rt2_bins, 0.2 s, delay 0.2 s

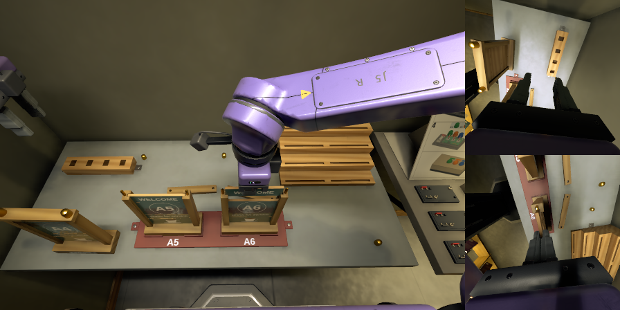R 339 -39 238, 0 0 -100, 100 0 0, 5. L 472 428 302, 0 0 -100, 100 0 0, 46. Head -1 54. Camera 123 -1 656, 58 -1 -81, -2 -100 0

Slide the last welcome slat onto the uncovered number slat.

0 128 128 124 129 128 128 255 128 128 128 128 128 128 131 128 128
